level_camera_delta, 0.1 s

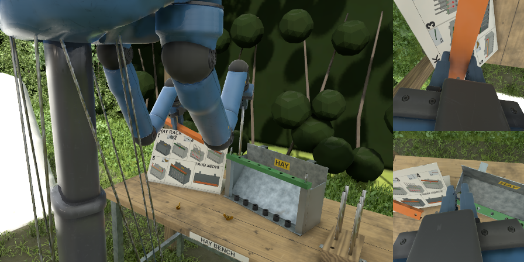R 214 221 1283, 23 72 65, 94 0 -34, 11. L -85 370 1470, 11 96 27, -74 25 -62, 30. Base. Camera 687, 1 26 97, 100 -3 0

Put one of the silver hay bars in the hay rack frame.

R500502500500500500489 L500499500500500500470 B500500500
